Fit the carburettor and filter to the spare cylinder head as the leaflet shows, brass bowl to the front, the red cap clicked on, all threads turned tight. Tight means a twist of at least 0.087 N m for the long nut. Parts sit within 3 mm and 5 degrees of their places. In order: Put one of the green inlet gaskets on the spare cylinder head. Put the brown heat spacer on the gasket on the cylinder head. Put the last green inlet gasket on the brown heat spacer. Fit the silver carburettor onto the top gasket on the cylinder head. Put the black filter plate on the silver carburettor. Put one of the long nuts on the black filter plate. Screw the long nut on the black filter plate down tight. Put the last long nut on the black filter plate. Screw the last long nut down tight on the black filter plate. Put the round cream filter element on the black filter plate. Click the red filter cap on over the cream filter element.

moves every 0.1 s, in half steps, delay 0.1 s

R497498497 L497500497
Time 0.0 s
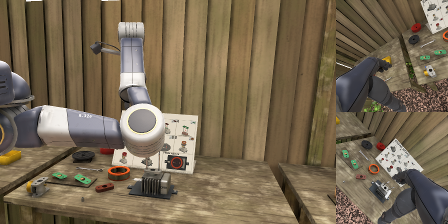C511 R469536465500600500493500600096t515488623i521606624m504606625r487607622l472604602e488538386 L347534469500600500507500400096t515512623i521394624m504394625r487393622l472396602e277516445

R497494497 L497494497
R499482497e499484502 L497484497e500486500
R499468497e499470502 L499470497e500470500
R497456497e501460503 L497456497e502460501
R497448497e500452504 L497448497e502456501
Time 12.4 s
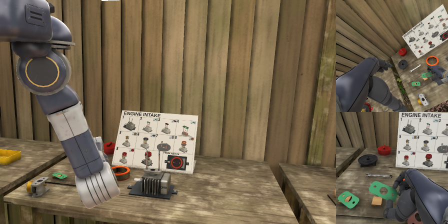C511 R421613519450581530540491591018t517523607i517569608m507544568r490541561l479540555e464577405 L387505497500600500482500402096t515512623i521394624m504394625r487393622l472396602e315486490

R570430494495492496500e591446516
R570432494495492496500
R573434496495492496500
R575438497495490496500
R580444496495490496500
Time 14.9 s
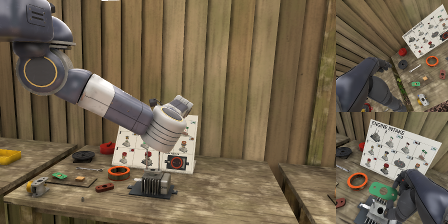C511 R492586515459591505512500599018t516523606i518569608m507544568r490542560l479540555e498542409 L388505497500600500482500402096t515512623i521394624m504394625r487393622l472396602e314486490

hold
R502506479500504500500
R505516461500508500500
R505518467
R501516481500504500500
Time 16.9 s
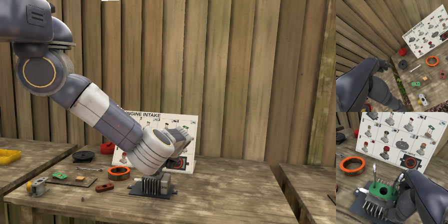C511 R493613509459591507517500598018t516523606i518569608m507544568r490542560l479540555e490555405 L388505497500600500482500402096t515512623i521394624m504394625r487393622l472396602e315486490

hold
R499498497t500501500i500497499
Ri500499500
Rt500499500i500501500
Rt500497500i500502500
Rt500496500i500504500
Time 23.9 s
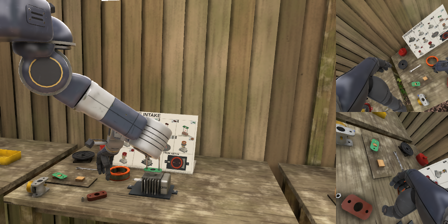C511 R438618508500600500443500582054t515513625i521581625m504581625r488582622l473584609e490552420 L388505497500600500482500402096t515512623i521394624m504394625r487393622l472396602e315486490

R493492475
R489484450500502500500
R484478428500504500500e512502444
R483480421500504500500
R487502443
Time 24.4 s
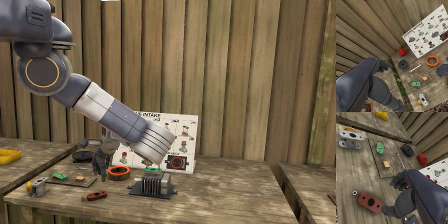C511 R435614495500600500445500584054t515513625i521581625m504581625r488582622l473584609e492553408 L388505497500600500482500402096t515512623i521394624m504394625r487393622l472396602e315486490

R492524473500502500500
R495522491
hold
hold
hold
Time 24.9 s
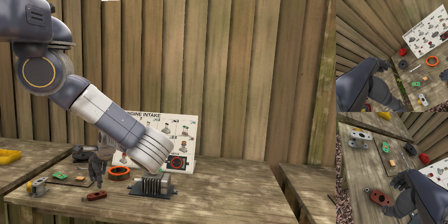C511 R434618491500600500446500584054t515513625i521581625m504581625r488582622l473584609e490555405 L388505498500600500482500402096t515512623i521394624m504394625r487393622l472396602e315486490

R500522496
R499546497
R498548499499500502500
R498542499
R499536497
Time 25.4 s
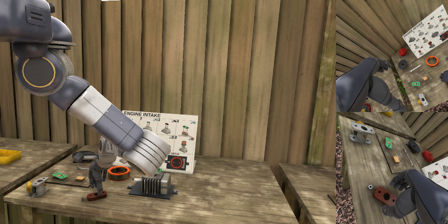C511 R434627491499600500446500584054t515513625i521581625m504581625r488582622l473584609e488557405 L388505497500600500482500402096t515512623i521394624m504394625r487393622l472396602e315486490

R499526497
R499512497
hold
hold
hold
Rt500504500i500496500m500496500r500496500l500496500
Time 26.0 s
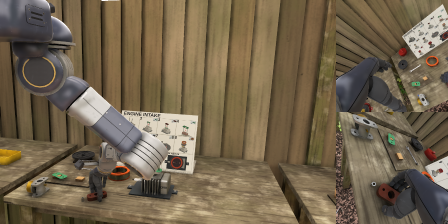C511 R434632491499600500446500584054t515513625i521581625m504581625r488582622l473584609e487559405 L388505497500600500482500402096t515512623i521394624m504394625r487393622l472396602e315486490

Rt500505500i500495500m500495500r500495500l500495500
Ri500495500r500495500l500495500
Rt500505500i500495500m500495500r500495500l500495500
R498500499t500505500i500495500m500495500r500495500l500495500
Ri500495500r500495500l500495500
Rt500505500i500495500m500495500r500494500l500495500
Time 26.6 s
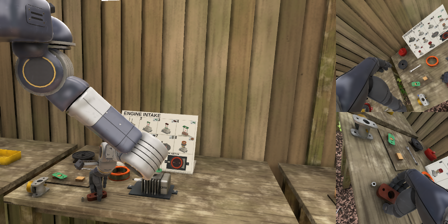C511 R434632491500600500446500584040t515518625i521573625m504573625r488574622l473575609e487559405 L388505497500600500482500402096t515512623i521394624m504394625r487393622l472396602e315486490

Rt500505500i500495500m500495500r500494500l500495500
Rt500506500i500495500r500494500l500495500
Rt500502499i500494500m500495500r500494500l500495500
Rt500506499i500498500m499500500r500499500l500495500
Rt501512497i500496498m500499499r500498499
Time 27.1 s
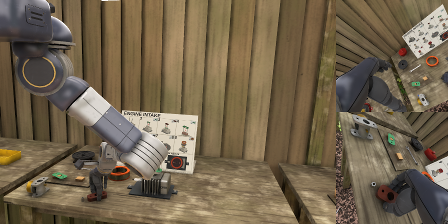C511 R434632491499600500446500584033t515519625i521567626m504567625r488566622l472568609e487559405 L388505497500600500482500402096t515512623i521394624m504394625r487393622l472396602e315486490

Rt501519496i500494498m500499499r500498499
Rm500497499
R499498497i500492498
R498492499t500516497
R498484499
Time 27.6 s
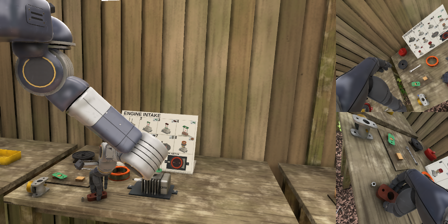C511 R434632491499600500446500584031t516522624i521568625m504568625r487567622l472565609e487559405 L388505497500600500482500402096t515512623i521394624m504394625r487393622l472396602e315486490

R498480499
R499476497
R499462497
R501450498
R498450499
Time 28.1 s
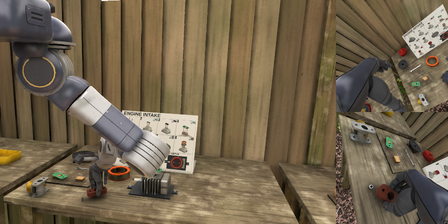C511 R434624491500600500446500584031t516522625i521568625m504568625r487567622l472565609e489557404 L388505497500600500482500402096t515512623i521394624m504394625r487393622l472396602e315486490

R498458499t499515497
R499476497
hold
hold
hold
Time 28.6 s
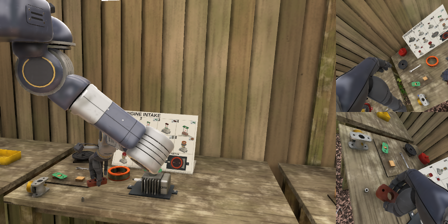C511 R434617491499600500446500584031t515522625i521568625m504568625r487567622l472565609e490555405 L388505497500600500482500402096t515512623i521394624m504394625r487393622l472396602e315486490

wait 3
R496500498
Rt498515497m501496499
hold
hold
R516476504500506500500e511486505
R531450513500512500500
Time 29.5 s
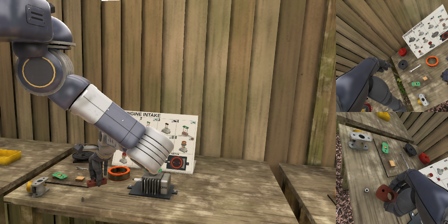C511 R434617491499600500446500584031t515521625i521568625m504568625r487567622l472565609e490555405 L388505497500600500482500402096t515512623i521394624m504394625r487393622l472396602e315486490

R544430519500516500500
R553418522498520499500
R559414525498524499500
R560416527501524498500
R566422530501526498500e519462512
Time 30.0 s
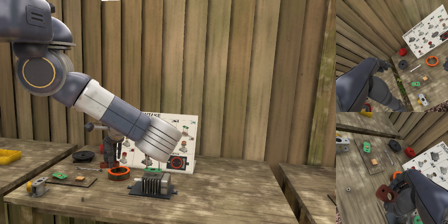C511 R449596498500600499464501593031t515521625i521568625m504568625r487567622l472565609e497546405 L388505497500600500482500402096t515512623i521394624m504394625r487393622l472396602e315486490

R573432533500528500500e518460514
R582446537500532500500e514468514
R588460539500534500500e510474517
R591478542500536500500
R590494540501536498500
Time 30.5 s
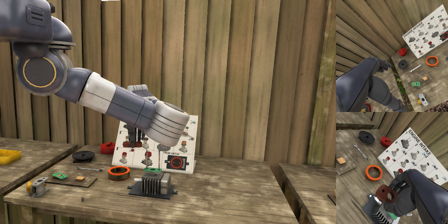C511 R472581508499600499493501600031t515521625i521568625m504568625r487567622l472565609e500537409 L388505497500600500482500402096t515512623i521394624m504394625r487393622l472396602e315486490

R575504534501528498500
R553506524501520498500
R528502512501512498500
hold
hold
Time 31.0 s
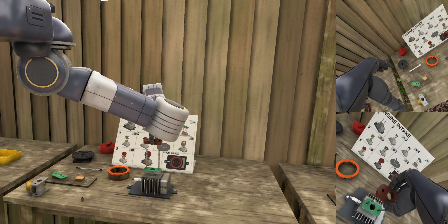C511 R488582515499600499513501599031t515521625i521568625m504568625r487567622l472565609e500537412 L388505497500600500482500402096t515512623i521394624m504394625r487393622l472396602e315486490

hold
Rt500516497r501496499
hold
R498504488500502500500
R499516471501504498500e500508474
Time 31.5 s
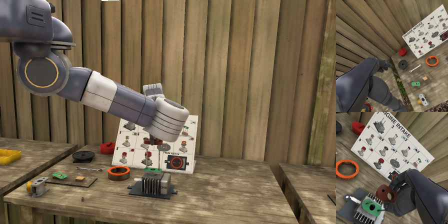C511 R488582514500600499514501599031t515522625i521568625m505568625r488567622l472565609e500538412 L388505497500600500482500402096t515512623i521394624m504394625r487393622l472396602e315486490

R498520469501504498500e498510473
R497516481e496510488
R498514495e496510498
R498514499e497508503
R498522499e497508503
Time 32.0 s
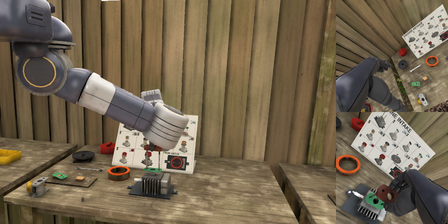C511 R488588510500600500515500599031t515522625i521568625m505568625r488567622l472565609e499540407 L388505497500600500482500402096t515512623i521394624m504394625r487393622l472396602e315486490

R496536498e493514501
R497546497
R497550497
R497554497
R498554499
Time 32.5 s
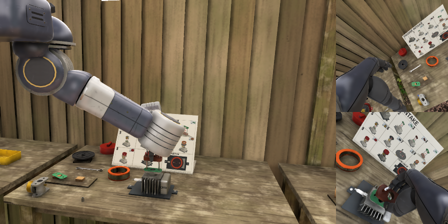C511 R488601510500600499515501599031t515522625i521568625m505568625r488567622l472565609e496547407 L388505497500600500482500402096t515512623i521394624m504394625r487393622l472396602e315486490

R498546499
R496530498e494508504
R496514498
R499504497
hold
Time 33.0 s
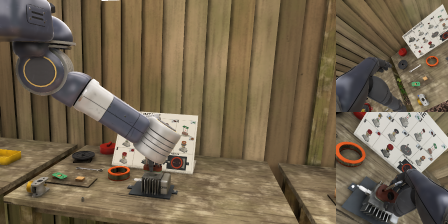C511 R488608510500600500515500599031t515522625i521568625m505568625r488567622l472565609e494549407 L388505497500600500482500402096t515512623i521394624m504394625r487393622l472396602e315486490

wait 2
Rt501516497
Rt500508498i500496499m500498499r500498499
Rt499500500i500500501m500499500r500500501
Rt500499500i500502500m500502500r500502500l500502500
Rt500498500i500503500m500503500r500503500l500503500
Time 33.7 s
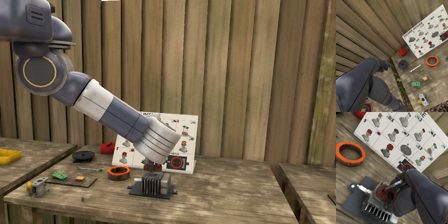C511 R488608510500600499515500599033t515520625i521569626m504568625r488568622l472565609e494549407 L388505497500600500482500402096t515512623i521394624m504394625r487393622l472396602e315486490

Rt500497500i500504499m500504500r500504499l500505500
Rt500493500i500508500m500508500r500510500l500512500
Rt500494500i500508500m500508500r500510500l500513500
Rt500497499l500510500
Rl500505500
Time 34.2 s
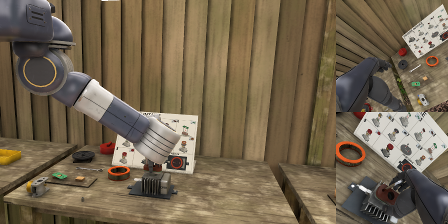C511 R488609510500600499515501599050t515513625i521578625m504578625r488579622l472580609e494549407 L388505497500600500482500402096t515512623i521394624m504394625r487393622l472396602e315486490

Rt500501500
R496490498
R498476499
R499454497
R497434497
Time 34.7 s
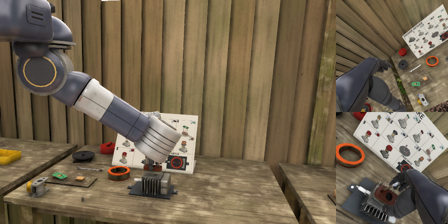C511 R488605510500600499516500599050t515514625i521579625m504579625r488580622l472582609e495549407 L388505497500600500482500402096t515512623i521394624m504394625r487393622l472396602e315486490

R498420499e521464507
R498414499e522458509
R496420498e518462510
R496438498e511470509
R496460498e508480508
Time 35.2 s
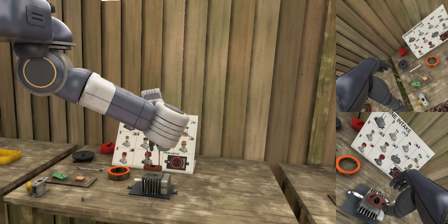C511 R488584510501600500515500599049t515514625i521579625m504579625r488580622l472582609e500539407 L388505497500600500482500402096t515512623i521394624m504394625r487393622l472396602e315486490

hold
R498496499
hold
hold
R497498497t500499500i499502500
Rt500494501i498508501m500491497r500494498l501498500
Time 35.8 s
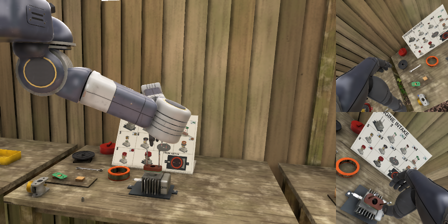C511 R488581510500600499515500599050t515514625i521579625m504579625r488580622l472582609e501537408 L388505497500600500482500402096t515512623i521394624m504394625r487393622l472396602e315486490

Rt500484501i497517501m500474481r500476488l503483498
Rt500478499i495522499m501467461r501464468l506462483
Rt500480497i496518497m502477456r502468455l506460461
Rr502485459l504477455
Rm501499489r501497477l501495470
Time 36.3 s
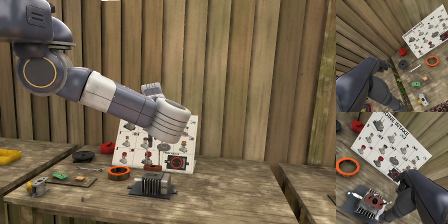C511 R488581510500600499515501599070t515489623i516605624m506544578r490540576l479537573e501537408 L388505497500600500482500402096t515512623i521394624m504394625r487393622l472396602e315486490

Rm500499496l500500490
Rr500500498l501500498
Rr500500499l500500498
Rr500500499l500501497
Rl500500499
Rl500501499
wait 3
R471506501501504503500t500504501i499495501
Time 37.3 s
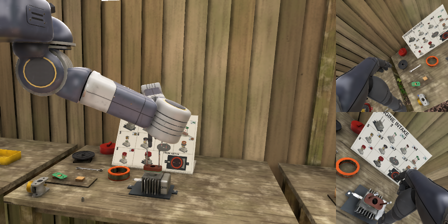C511 R488581510500600499515501599072t515488623i515606624m506543574r490540566l478539560e501537408 L388505497500600500482500402096t515512623i521394624m504394625r487393622l472396602e315486490

R443516506501508507500t500516502i499485502
R418526509501510509500t500517499i500483498
R405530510502512510500t500514495i500487494e479530535
R398532511504514510500t500511489i501488484
R398532511504514510500t501511485i501490485
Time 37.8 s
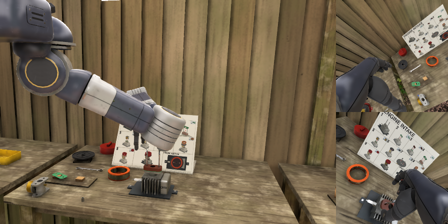C511 R468587513493600501524500597043t515506621i515586621m506543574r490540566l478539560e495545415 L388505497500600500482500402096t515512623i521394624m504394625r487393622l472396602e315486490

R398532509502514510500t500505491i500497493e463540541
R398532509502512510500t500503494i500500498e461538542
R398534511504512510500t500505498i500496499m500500499r500500499l501500499e454540542
R398534511504514510500t501502498i501498498m500501500l501500500e451540540
R398532509504514510500t501506499i501494498m500500499r500500499l500500499e446536540
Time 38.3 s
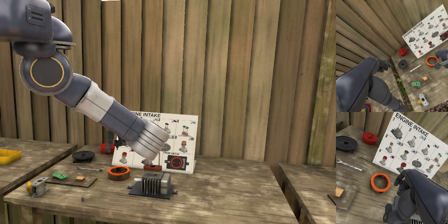C511 R440597517483598506536500593028t515517608i516577609m506543574r490540566l479539559e483557426 L388505497500600500482500402096t515512623i521394624m504394625r487393622l472396602e315486490

R398532509506512511500t500499499i500501499m500500501r500500501l500500501e444534540
R400532510506512511500e441530538
R400532510505514509500e436526538
R400532510507514509500e434522539
R398534509507514509500r500500499e434518539
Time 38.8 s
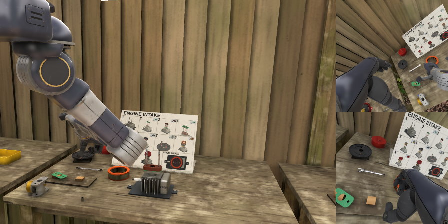C511 R411606521475596513548500588028t516517607i516577607m506543575r490540567l479539560e467565437 L388505497500600500482500402096t515512623i521394624m504394625r487393622l472396602e315486490

R398534509507512509500e431512540
R405534510507512509500e431506534
R435540505506508507500e448506520
R467542501503504503500
R490526498501502503500
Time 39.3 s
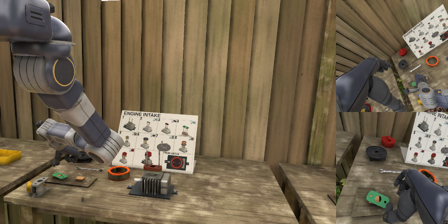C511 R389616524470593521556500583029t516517607i516577607m506543575r490540566l479539560e453567444 L387505498500600500482500402096t515512623i521394624m504394625r487393622l472396602e315486490

R499506497
hold
hold
hold
hold
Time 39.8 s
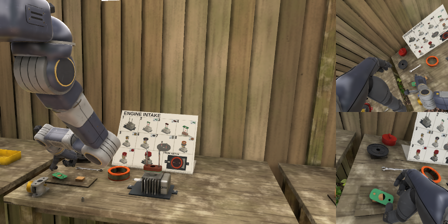C511 R387619524469593521557500582029t516517607i516577607m506543575r490540566l479539560e451568444 L387505497500600500482500402096t515512623i521394624m504394625r487393622l472396602e315486490

hold
R501498498
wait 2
R503520499
R503542499
R501544498
R503536499
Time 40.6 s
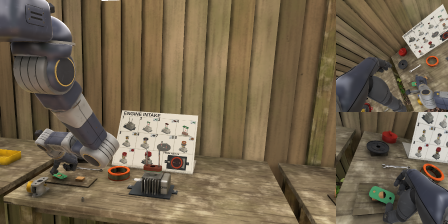C511 R388625525469593521557500582029t516517607i516577607m506543575r490540566l479539560e450569443 L387505497500600500482500402096t515512623i521394624m504394625r487393622l472396602e315486490

R501530498
R499522497e495498507
R501512498
hold
hold
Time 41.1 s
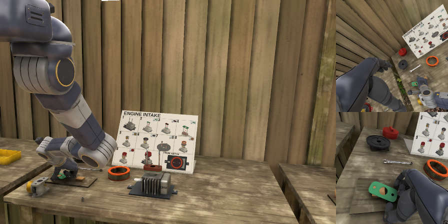C511 R388632525469593521557500582029t516517607i516577607m506543575r490540566l479539560e449569443 L387505497500600500482500402096t515512623i521394624m504394625r487393622l472396602e315486490

hold
Rt501506499i500495500
hold
Ri501495500
Ri501495500
Ri500495500
Rt500499500i500495500
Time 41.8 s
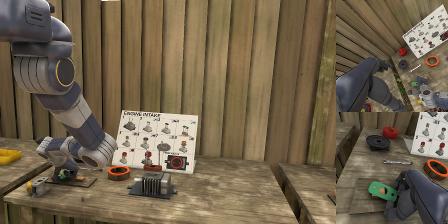C511 R388632525469593521557500582019t517523606i517570607m506543575r490540566l479539560e449569443 L387505497500600500482500402096t515512623i521394624m504394625r487393622l472396602e315486490

Ri500499500
Rt500503499i500499499m500500498r500500499l500500499
Rt500504499i500498499m500500497r500500497l500500497
Ri501496499m500500497l501500497
R501494498m500500497r500500497
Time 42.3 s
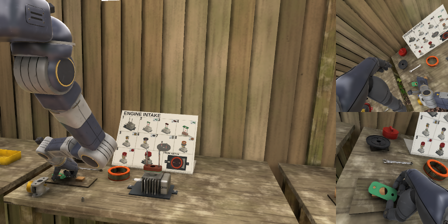C511 R388632525469593521557500582018t517523606i517569608m506543573r490540565l479539559e449569443 L387505497500600500482500402096t515512623i521394624m504394625r487393622l472396602e315486490

R501488498i501494498m500500497r500500497l501501498
R501482498m500500497l500500498
R499478497i500495498m500500497r500500497l500500498
R499470497t500503499m500500497l500500498
R499456497
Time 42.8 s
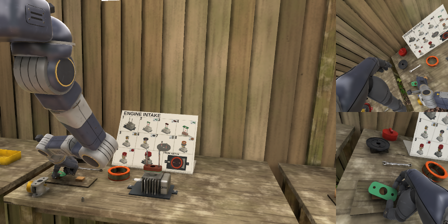C511 R388627525469593521557500582018t517523607i517569608m506543568r490540560l479540555e450569443 L387505497500600500482500402096t515512623i521394624m504394625r487393622l472396602e315486490

R501450498i501495498m500501498r500501498l500501498
R501454498e510488513
R501466498
Rm500500499r499502499
R499496497
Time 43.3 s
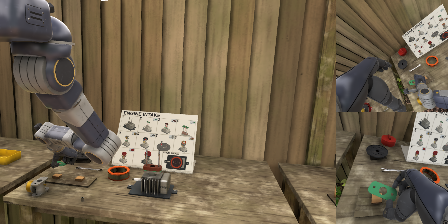C511 R388616525469593522557500582019t517523607i517569608m506544565r490541558l478541553e452567444 L387505497500600500482500402096t515512623i521394624m504394625r487393622l472396602e315486490

hold
hold
R521486496500498500500
R546472493500494500500
R567460491500492500500
R580452490500490500500e562492465
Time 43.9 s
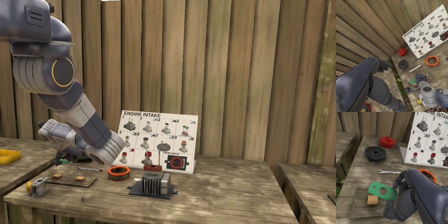C511 R393613524469593521555500583019t517523607i517569608m506544565r490542557l478541552e456567441 L387505498500600500482500402096t515512623i521394624m504394625r487393622l472396602e315486490

R586450491500490500500e566486462
R588452491500490500500e562484461
R589454490500490500500e560482460
R589458490499490502500e558478459
R591464490499490502500e556472459
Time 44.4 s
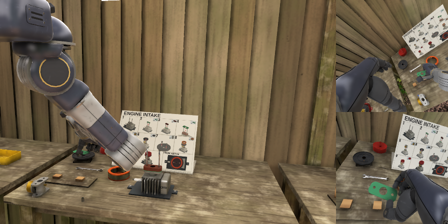C511 R417600522467593518547500588019t517523607i517569608m506544565r490542557l478541552e473564430 L388505497500600500482500402096t515512623i521394624m504394625r487393622l472396602e315486490

R593468489500488500500e555468458
R595472490500488500500e551466456
R595474490500488500500e547464459
R595476490500490500500e544460462
R595478490499490502500
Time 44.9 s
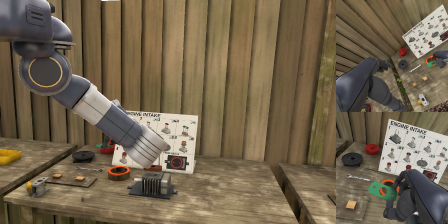C511 R443592519465592514537500593019t517523607i517569608m506544565r490542557l478541552e488556417 L388505497500600500482500402096t515512623i521394624m504394625r487393622l472396602e315486490

R595476490499488502500
R595476490500488500500
R593476489500488500500e523466481
R593478489500488500500e520470484
R593486489500490500500e510482491
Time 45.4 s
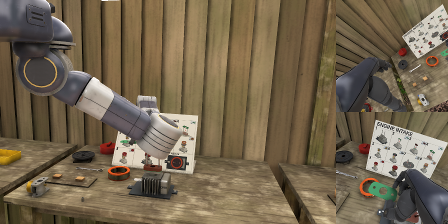C511 R473585516462592510526501597019t517523607i517569608m506544565r490542557l478541552e497544407 L388505497500600500482500402096t515512623i521394624m504394625r487393622l472396602e315486490

R589496490500490500500e505490498
R571506491502490501500e502496505
R551512493500492500500
R526508496
hold
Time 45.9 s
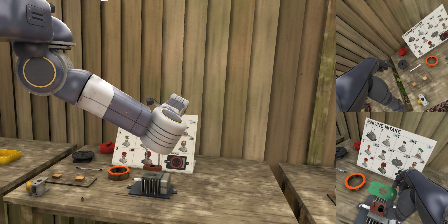C511 R493586514461592507518501598019t517523607i517569608m506544565r490542557l478541552e498543407 L388505497500600500482500402096t515512623i521394624m504394625r487393622l472396602e315486490

hold
hold
hold
hold
R498508480502500501500
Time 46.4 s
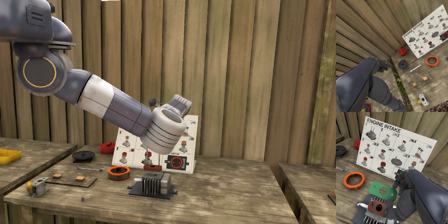C511 R493586514461592506518501598019t517523607i517569608m506544565r490542557l478541552e498543407 L388505497500600500482500402096t515512623i521394624m504394625r487393622l472396602e315486490

R498516464501500503500
R498518473
R498516488
R497514497
R496514498
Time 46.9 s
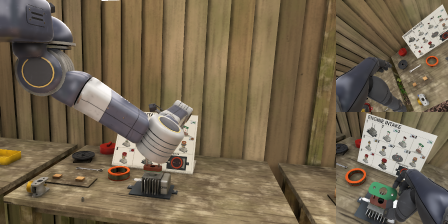C511 R494591509460591507518500598019t517523607i517569608m506544565r490542557l478541552e496547403 L388505497500600500482500402096t515512623i521394624m504394625r487393622l472396602e315486490

R496520498
R499528497
R499538497e491512505
R496546498e491514507
R496548498e488518508
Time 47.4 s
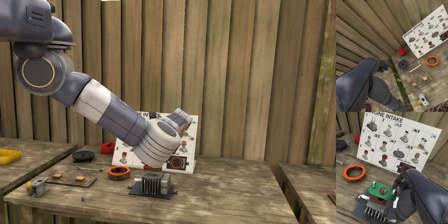C511 R494599509460591507518501598019t517523607i517569608m506544565r490542557l478541552e494550403 L388505497500600500482500402096t515512623i521394624m504394625r487393622l472396602e314486490

R498546499500502500500
R498534499
R496518498500500500500
R497506497
Rt499503498
